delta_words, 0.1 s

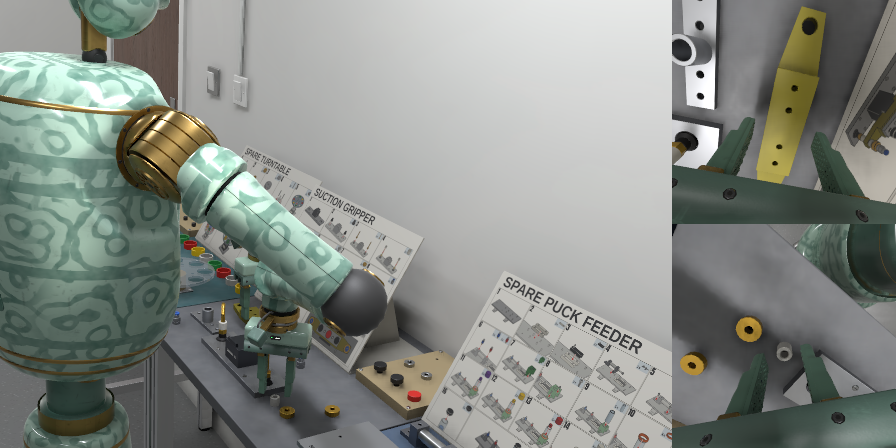R -57 705 1276, 0 100 0, -99 0 15, 35. L -113 701 1597, 0 100 0, 86 0 51, 60. Base. Camera 741, 2 30 96, 100 -7 0

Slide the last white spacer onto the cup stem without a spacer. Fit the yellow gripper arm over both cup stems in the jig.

R down 2 away 1 tipaway 0 L right 0 tipaway 0
